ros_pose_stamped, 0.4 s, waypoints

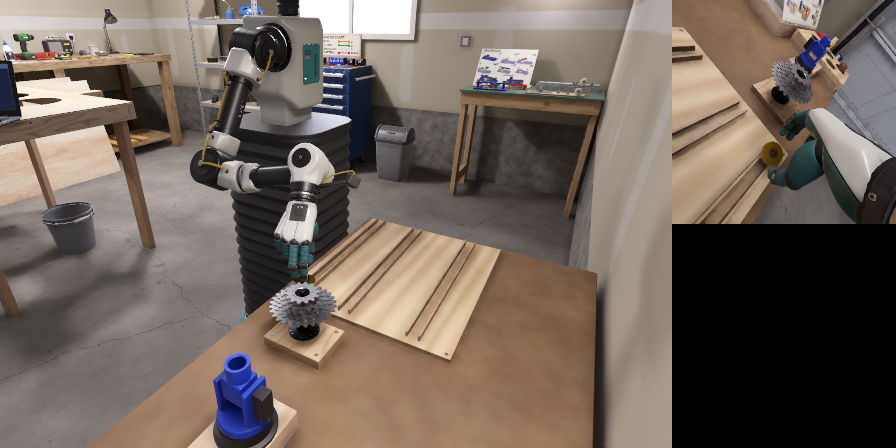R 371 -469 845, 0 0 -100, 34 -94 0, 54, tips 15 13 124, 23 82 125, 6 82 125, -10 40 66, -22 39 59. Base. Camera 801 -1041 1300, -47 76 -44, 85 52 0
pose: {position: {x: 0.3713, y: -0.4687, z: 0.8449}, orientation: {x: 0.985, y: 0.173, z: 0.000, w: 0.000}}
gripper: {position: 0.0542}
thumb: {thumb_x: 0.0151, thumb_y: 0.0125, thumb_z: 0.1243}
index: {index_x: 0.0232, index_y: 0.0819, index_z: 0.1253}
middle: {middle_x: 0.0062, middle_y: 0.0815, middle_z: 0.1253}
ring: {ring_x: -0.0096, ring_y: 0.0401, ring_z: 0.0657}
little: {little_x: -0.0216, little_y: 0.0388, little_z: 0.0593}
base: {forward: 0.0000, left: 0.0000, turn_left: 0.000}

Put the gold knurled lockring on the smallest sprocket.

pose: {position: {x: 0.3727, y: -0.4705, z: 0.8184}, orientation: {x: 0.985, y: 0.173, z: 0.000, w: 0.000}}
thumb: {thumb_x: 0.0153, thumb_y: 0.0121, thumb_z: 0.1243}
index: {index_x: 0.0232, index_y: 0.0825, index_z: 0.1252}
middle: {middle_x: 0.0060, middle_y: 0.0809, middle_z: 0.1252}
ring: {ring_x: -0.0097, ring_y: 0.0401, ring_z: 0.0659}
little: {little_x: -0.0214, little_y: 0.0388, little_z: 0.0593}
